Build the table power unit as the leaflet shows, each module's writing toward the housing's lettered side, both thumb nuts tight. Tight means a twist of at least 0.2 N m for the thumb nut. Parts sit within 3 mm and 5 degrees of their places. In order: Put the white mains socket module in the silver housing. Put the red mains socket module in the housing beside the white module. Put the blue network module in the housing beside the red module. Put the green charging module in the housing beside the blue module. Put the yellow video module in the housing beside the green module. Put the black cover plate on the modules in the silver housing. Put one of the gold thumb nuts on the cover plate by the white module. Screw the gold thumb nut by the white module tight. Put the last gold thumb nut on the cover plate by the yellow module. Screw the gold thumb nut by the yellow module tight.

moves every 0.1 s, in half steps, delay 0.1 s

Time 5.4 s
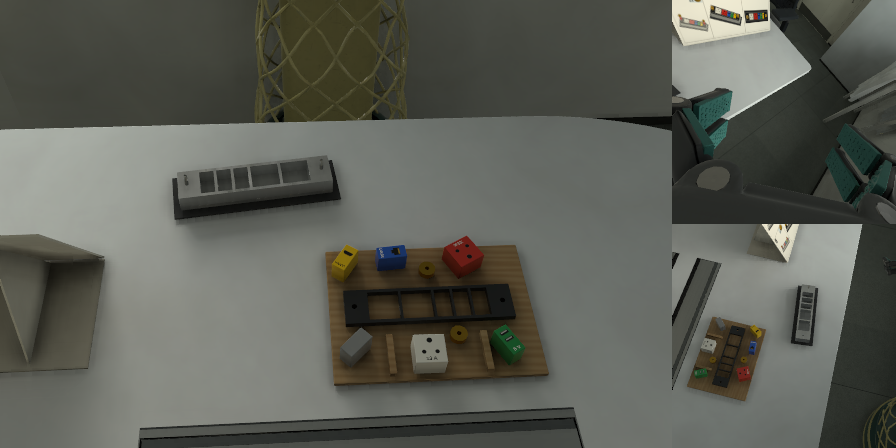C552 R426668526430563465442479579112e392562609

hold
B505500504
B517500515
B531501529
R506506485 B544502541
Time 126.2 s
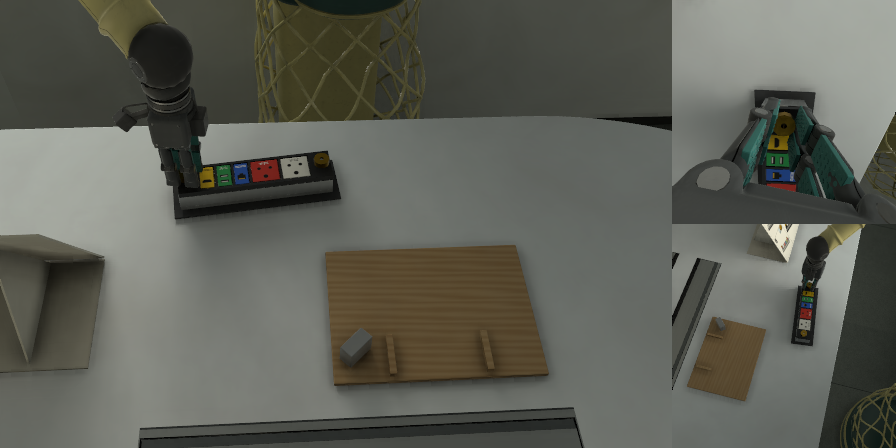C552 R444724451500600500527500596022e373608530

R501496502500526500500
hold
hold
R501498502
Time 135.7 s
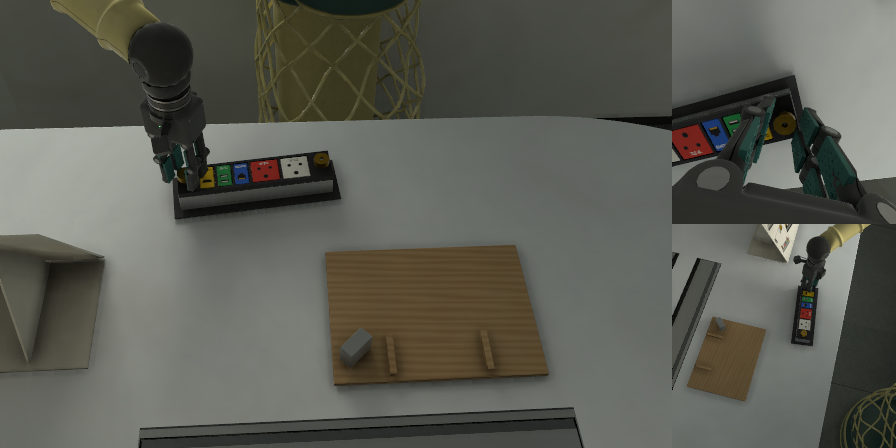C552 R444723451500600499404500529032e357641531

R500500500500396500500
R501498502500396500500
R502498503500398503500
R504500502500398503500
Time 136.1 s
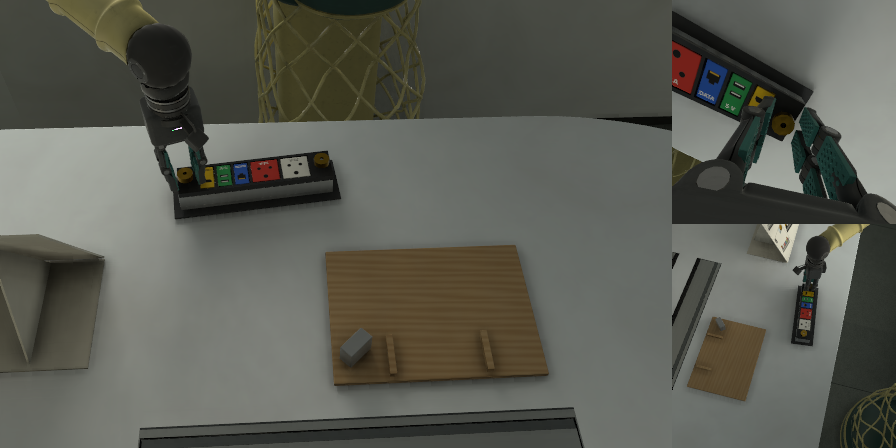C552 R444723451500600500416500446032e356642531

R503500500500398500500
R500500500500398500500e497516500
R500498500501396502500
R501500502500396503500
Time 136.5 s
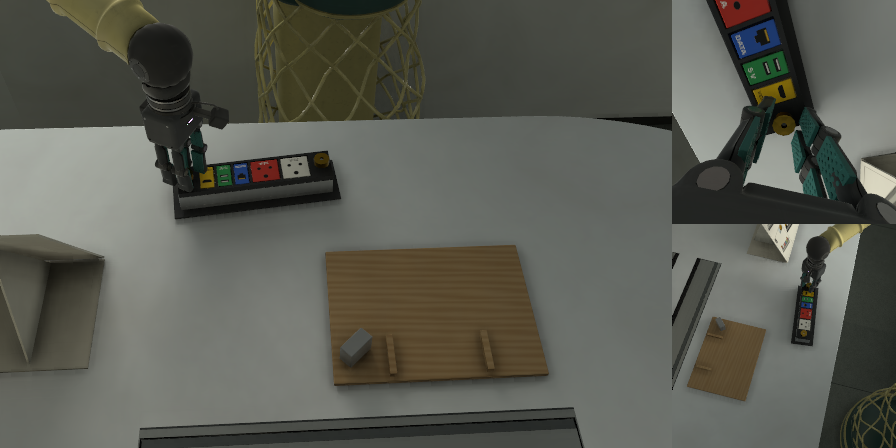C552 R444723451500600499467500406032e356644531

R503498500498398501500
R501498502500398500500
R501498502501398502500
R501500502500398503500
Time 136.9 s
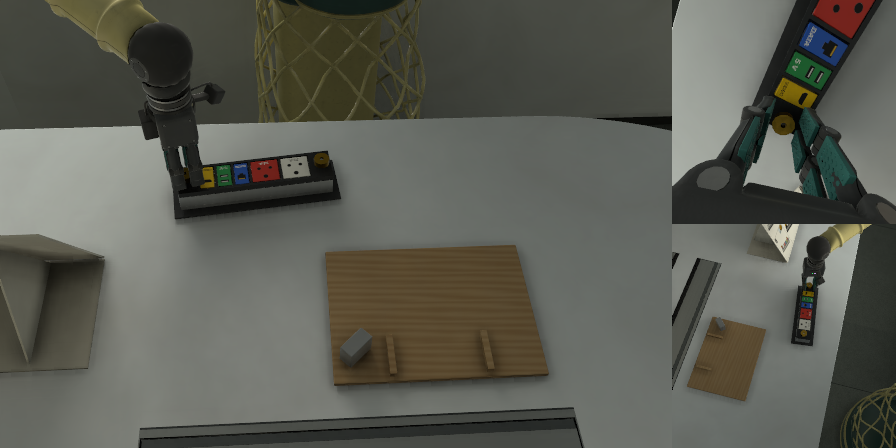C552 R444723451501600499542499409032e356645531

R503500500500398503500
R501500502501398502500
R501498502501398502500
R500498500500398500500
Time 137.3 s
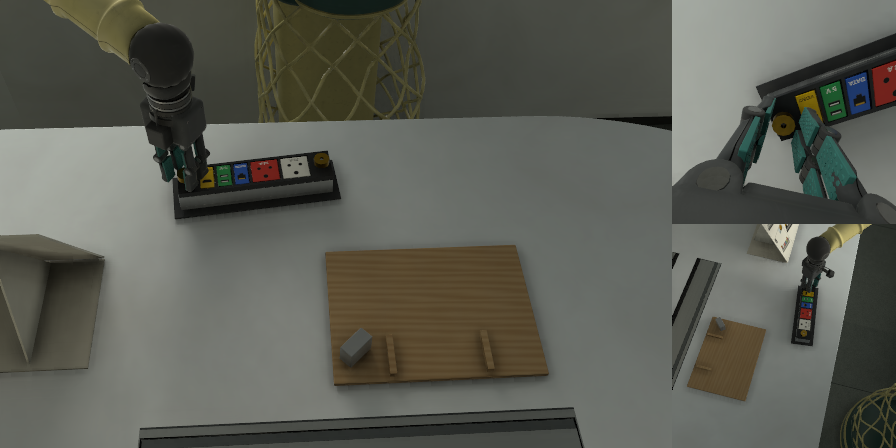C552 R444723451500600500593500463032e356645531

R502498499500398500500
R503500500500400500500
R503500500500406503500
R501500502500432503500
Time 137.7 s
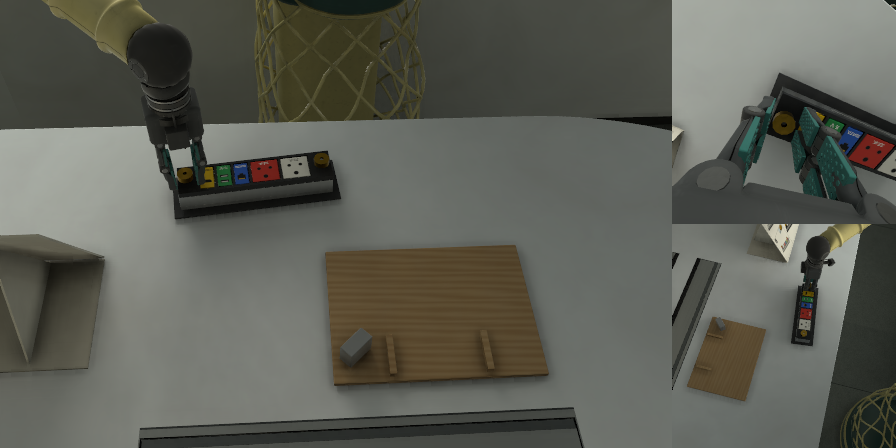C552 R444723451501600500593500536032e355646531

R501498502500468500500
hold
hold
R501500502500504500480
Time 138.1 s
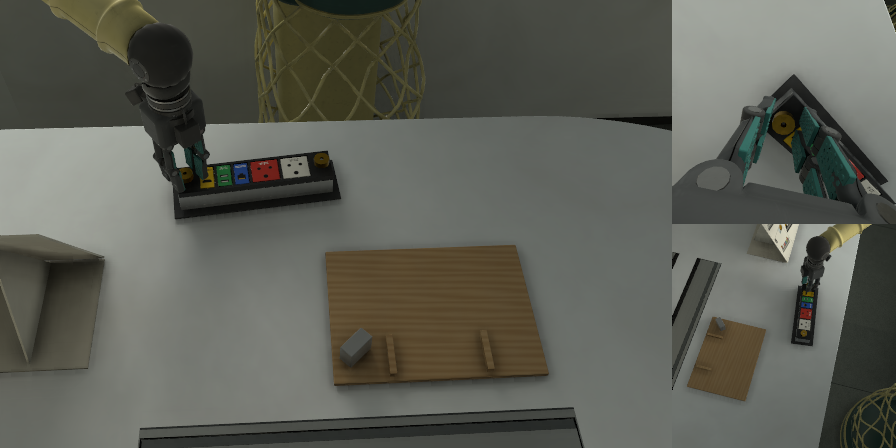C552 R444723451500600500577500563032e355646531

R501500502500516500500
R501500502500534500500e500508497
R503498500500560500500
R503498500500582500500
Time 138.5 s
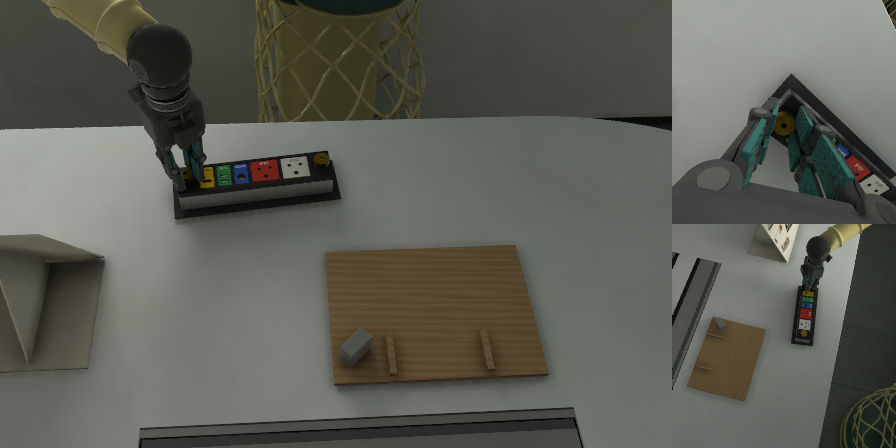C552 R444723451500600500585500553022e355647531

R501498502499596498500
R501498502499602498500
R501498502499602498500
R501498502500602497500
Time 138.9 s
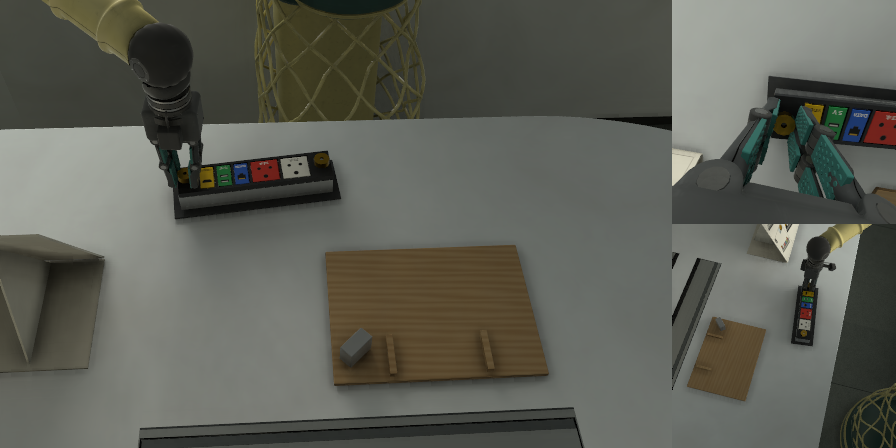C552 R444723451500600499599500488022e355646531

R503498500500602497500
R501498502499602498500
R501498502499602498500
R501498502499604498500
